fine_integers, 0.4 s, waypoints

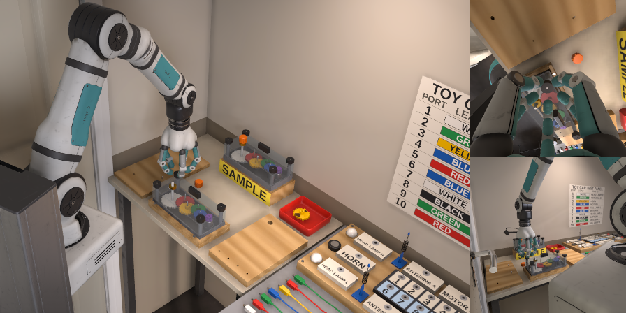R 538 -27 909, -1 0 -100, -18 -98 0, 36, tips 0 -26 146, 24 -9 146, 15 21 146, -15 21 146, -25 -8 146. Base. Camera -640 -737 1928, 75 34 -58, 45 -89 7
53815,-2694,90877,-31259,2801,86,3578,0,-2592,14589,2446,-882,14594,1523,2071,14646,-1529,2107,14611,-2452,-766,14621,0,0,0

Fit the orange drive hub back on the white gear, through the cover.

59230,-4570,90898,-30785,-6076,19,3559,0,-2603,14589,2462,-875,14591,1508,2059,14646,-1499,2132,14608,-2414,-790,14620,-3,4,0
